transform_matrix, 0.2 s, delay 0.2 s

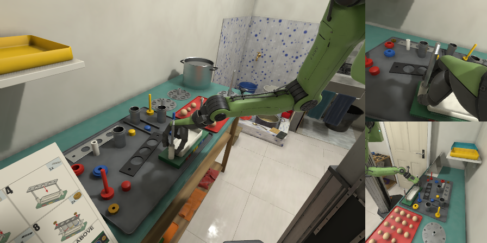R 419 -287 75, 26 27 -93, 74 -67 2, 39, tips 15 20 125, 24 74 126, 6 73 125, -10 40 66. Base. Camera 454 256 545, -10 -83 -55, -99 7 7
matrix: 0.619 0.739 0.264 0.419 0.690 -0.673 0.265 -0.287 0.374 0.018 -0.927 0.075; gripper: 0.039; thumb: 0.015 0.020 0.125; index: 0.024 0.074 0.126; middle: 0.006 0.073 0.125; ring: -0.010 0.040 0.066
base: 0.000 0.000 0.000

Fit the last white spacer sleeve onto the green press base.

matrix: 0.632 0.727 0.269 0.419 0.679 -0.686 0.260 -0.285 0.373 0.018 -0.928 0.105; ring: -0.010 0.040 0.065
